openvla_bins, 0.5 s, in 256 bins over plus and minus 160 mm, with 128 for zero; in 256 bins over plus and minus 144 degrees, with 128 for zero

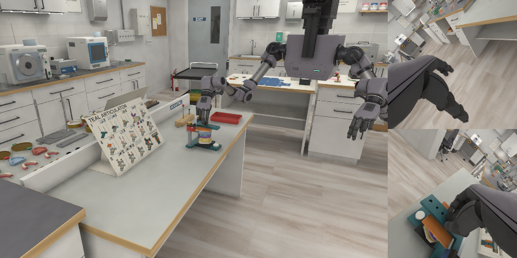R 69 -42 1445, 0 93 36, -25 34 -90, 21, tips 14 29 124, 22 64 125, 5 66 125, -11 40 63, -27 38 57. L 711 18 1132, 0 93 37, 75 -24 61, 96, tips 15 10 124, 26 -103 125, 5 -104 125, -11 -40 66, -27 -37 59. Base. Camera 650, 0 -93 -37

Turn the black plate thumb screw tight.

127 128 128 128 178 148 16 128 127 128 128 128 128 128 127 128 128 128 125 128 128 126 128 128 128 128 128 128 255 128 128 128 128 128 128 128 128 128 128 128 128 128 128 128 128 128 128
